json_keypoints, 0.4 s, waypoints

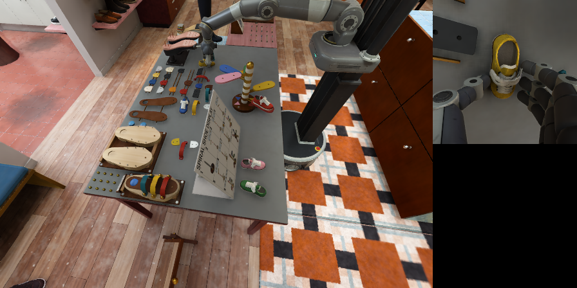R 796 -227 37, 3 -19 -98, 14 -97 20, 49, tips 0 -38 176, 30 35 178, 0 35 178, -30 35 178. Base. Camera 616 1067 858, 6 -54 -84, -100 -8 -1
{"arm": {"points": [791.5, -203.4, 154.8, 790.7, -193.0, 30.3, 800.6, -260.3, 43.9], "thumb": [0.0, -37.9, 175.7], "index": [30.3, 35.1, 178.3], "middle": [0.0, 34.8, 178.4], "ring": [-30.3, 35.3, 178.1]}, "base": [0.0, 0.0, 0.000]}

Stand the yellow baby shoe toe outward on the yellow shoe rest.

{"arm": {"points": [792.0, -203.6, 149.8, 793.2, -205.0, 27.7, 799.6, -248.7, 36.6], "thumb": [0.0, -29.4, 174.0], "index": [30.3, 29.4, 177.0], "middle": [0.0, 28.8, 176.6], "ring": [-30.3, 30.1, 177.1]}, "base": [-0.1, 0.0, 0.000]}
